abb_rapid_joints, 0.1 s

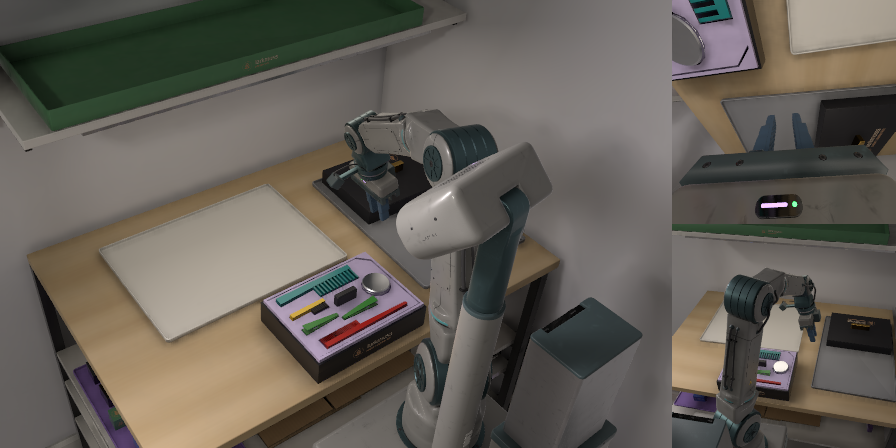R joints 28 11 12 109 -19 58 87, 470 -178 129, -1 -24 -97, 100 -5 0, 23. Torso joints 355. Base. Camera -473 721 1145, 60 -49 -63, -61 -79 4
MoveAbsJ [27.6,11.4,12.5,109.4,-19.3,57.7,87.4], vmax, fine, tool0;
g_MoveTo 23.3;
Set_torso [355.1];
Set_base [0.0,0.0,0.0];

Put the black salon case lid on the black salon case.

MoveAbsJ [27.8,19.6,10.8,99.4,-24.2,59.1,87.1], vmax, fine, tool0;
